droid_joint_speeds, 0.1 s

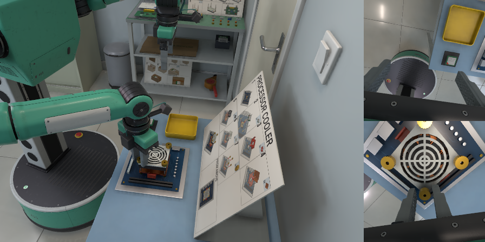R joints 95 44 -99 95 -87 85 161, 627 -242 79, 0 -1 -100, 94 -34 1, 27. L joints 107 30 -92 100 106 -94 85, 560 94 225, 0 0 -100, 26 -97 0, 110. Torso joints 521. Camera 909 -684 675, -26 71 -66, 93 37 4

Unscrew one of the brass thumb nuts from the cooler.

[0.07, -0.01, -0.06, -0.02, 0.05, -0.03, -2.13, 0.92, 0.02, 0.00, 0.01, -0.01, 0.02, -0.02, -0.01, 0.00, -0.016]
